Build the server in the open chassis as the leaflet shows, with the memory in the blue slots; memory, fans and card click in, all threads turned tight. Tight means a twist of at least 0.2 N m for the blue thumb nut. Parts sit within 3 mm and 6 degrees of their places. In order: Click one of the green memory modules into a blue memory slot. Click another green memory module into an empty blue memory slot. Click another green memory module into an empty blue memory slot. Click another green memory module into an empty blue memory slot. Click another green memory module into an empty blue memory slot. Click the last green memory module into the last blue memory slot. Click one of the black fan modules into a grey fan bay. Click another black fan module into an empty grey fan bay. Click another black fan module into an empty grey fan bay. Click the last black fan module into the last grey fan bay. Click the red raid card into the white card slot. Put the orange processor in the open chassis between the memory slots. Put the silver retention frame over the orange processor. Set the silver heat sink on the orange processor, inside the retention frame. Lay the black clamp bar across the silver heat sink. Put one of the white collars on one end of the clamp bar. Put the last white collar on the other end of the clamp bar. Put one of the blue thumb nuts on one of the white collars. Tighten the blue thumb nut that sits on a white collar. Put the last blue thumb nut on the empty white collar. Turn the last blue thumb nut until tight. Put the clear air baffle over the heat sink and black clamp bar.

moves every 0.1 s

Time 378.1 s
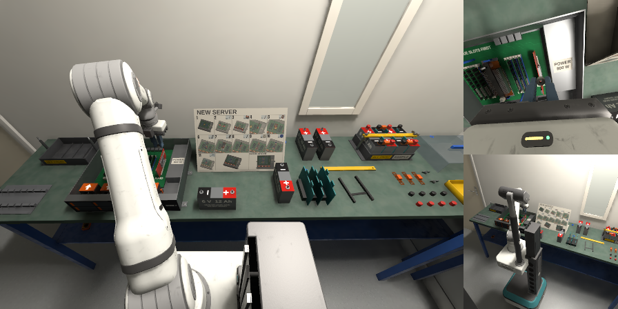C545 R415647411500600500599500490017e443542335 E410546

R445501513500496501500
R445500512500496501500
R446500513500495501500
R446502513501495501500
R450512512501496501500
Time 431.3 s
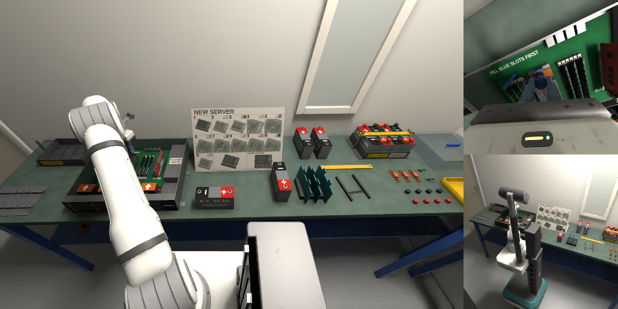C545 R375665419500600500592501462023e419570346 E410546

R500499501500556500500
R500499501500545500500
R500499501500524500500
hold
hold
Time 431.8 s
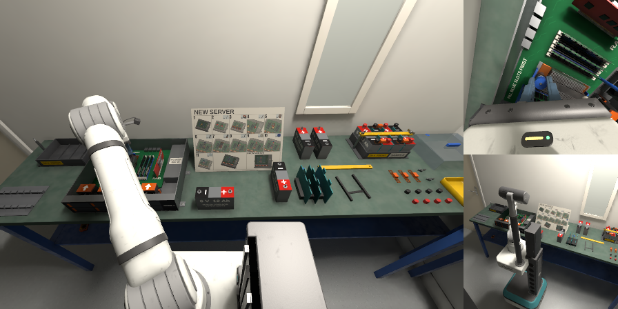C545 R375665419500600500555501417023e419570346 E410546

R500499501500518500500
R500499501500532500500
R500499501500526500500
R500499501500511500500
hold
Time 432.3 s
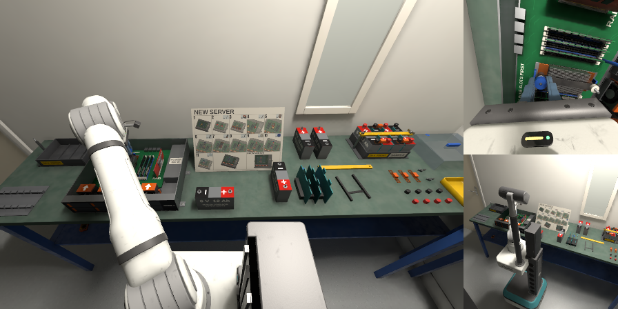C545 R375665419500600500528500404023e419570346 E410546

hold
R500499501500518500500
R500499501500532500500
R500499501500527500500
hold
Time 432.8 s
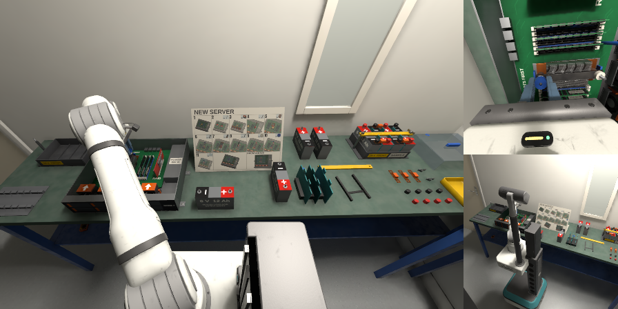C545 R375665419500600500500500400023e419570346 E410546

hold
hold
R500499501500501500511
hold
hold
hold
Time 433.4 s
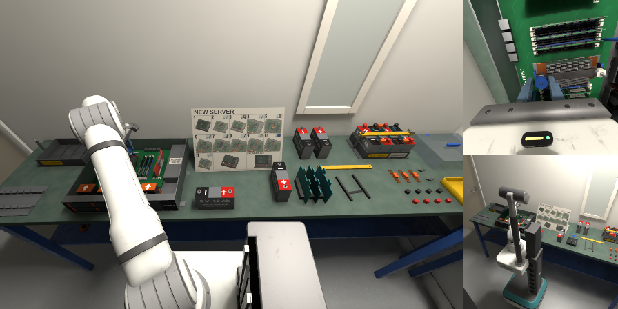C545 R375665419500600500498500400034e419570346 E410546

hold
hold
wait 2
R501485500
R503469499500501500500
R515458497500502500500
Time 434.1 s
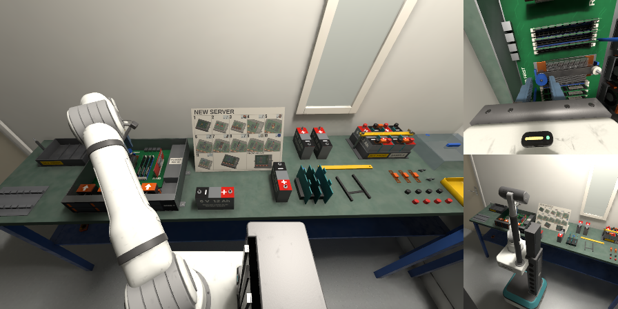C545 R376659419500600500498500400034e420567344 E410546

R529460493499504500508
R544473490498506499500
R553487487498507499500
R558497485498507498500
R559499485498508498500
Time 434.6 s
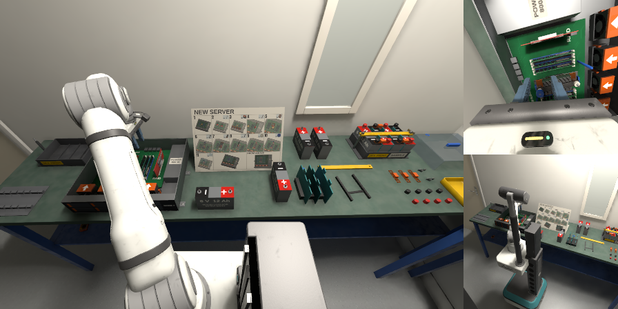C545 R397648414501600498488498401042e432550338 E410546

R559499485498508498500
R558499486498508499500
R558499486499507499500
R558500485499507498500
R558500485498508498500
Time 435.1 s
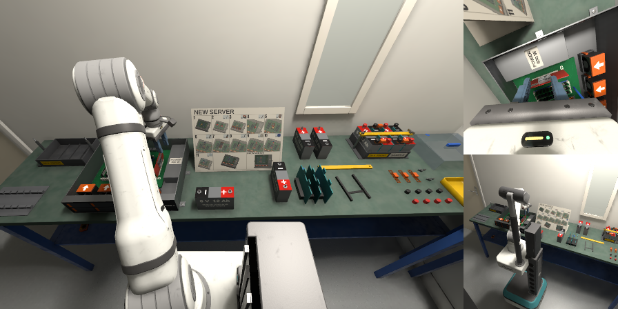C545 R427648406502600496474496403042e446539333 E410546

R558500486498508498500
R558499486498508498500
R558499486499507498500
R558499486499507498500
R558500486498508497500
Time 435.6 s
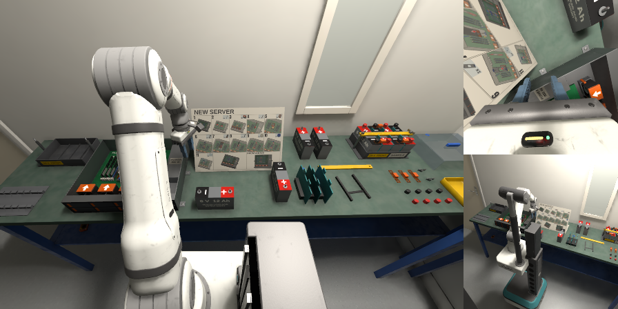C545 R456648399504600493461495408042e460534329 E410546

R558500486498508497500
R558500485499507498500
R558500485499507498500
R558499486499508497500
R558500488498508497500
